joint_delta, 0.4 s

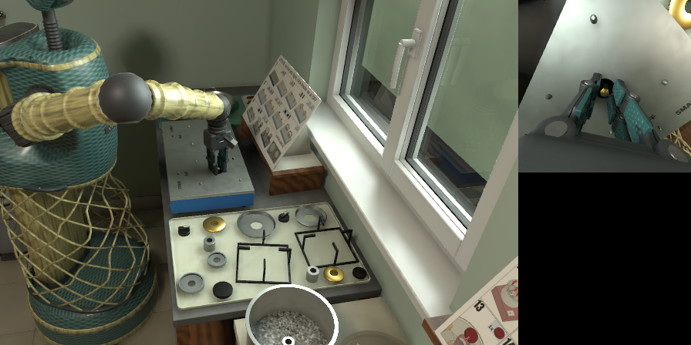R joints 120 24 59 119 -73 -62 -52, 585 24 105, 1 1 -100, -69 -72 -1, 22. Torso joints 554. Base. Camera 982 -1243 1006, -16 81 -57, 97 23 5

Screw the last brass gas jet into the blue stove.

R457521546497475455014500
